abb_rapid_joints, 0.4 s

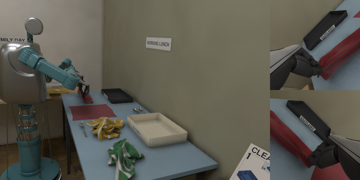R joints 65 26 -83 119 26 -95 86, 432 -55 77, 0 0 -100, 100 0 0, 0, tips 14 40 124, 21 45 124, 5 49 125. L joints 24 31 -27 133 17 -101 41, 426 196 104, -1 0 -100, -100 0 1, 0, tips 16 -39 125, 22 -49 125, 5 -48 126. Torso joints 344. Base. Camera 160 -1744 551, 38 89 -24, 92 -38 5
T_ROB_R: MoveAbsJ [65.0,26.2,-83.0,119.2,25.6,-95.3,85.6], vmax, fine, tool0;
T_ROB_R: g_MoveTo 0.0;
T_ROB_R: Set_thumb [14.0,40.0,124.4];
T_ROB_R: Set_index [21.5,45.5,124.0];
T_ROB_R: Set_middle [5.1,48.9,124.8];
T_ROB_L: MoveAbsJ [24.1,31.3,-27.4,133.0,17.3,-100.7,40.8], vmax, fine, tool0;
T_ROB_L: g_MoveTo 0.0;
T_ROB_L: Set_thumb [15.5,-38.8,125.4];
T_ROB_L: Set_index [21.6,-49.4,125.4];
T_ROB_L: Set_middle [5.3,-47.6,125.8];
Set_torso [344.0];
Set_base [0.0,0.0,0.0];

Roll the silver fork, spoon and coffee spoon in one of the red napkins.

T_ROB_R: MoveAbsJ [65.9,25.6,-81.8,116.3,26.7,-93.8,83.8], vmax, fine, tool0;
T_ROB_R: Set_thumb [18.0,67.1,111.8];
T_ROB_R: Set_index [19.2,30.4,116.7];
T_ROB_R: Set_middle [5.1,41.2,120.5];
T_ROB_L: MoveAbsJ [27.3,30.3,-27.0,128.3,18.5,-99.3,39.0], vmax, fine, tool0;
T_ROB_L: Set_thumb [18.1,-69.1,112.0];
T_ROB_L: Set_index [18.8,-31.1,116.9];
T_ROB_L: Set_middle [4.9,-37.8,119.9];
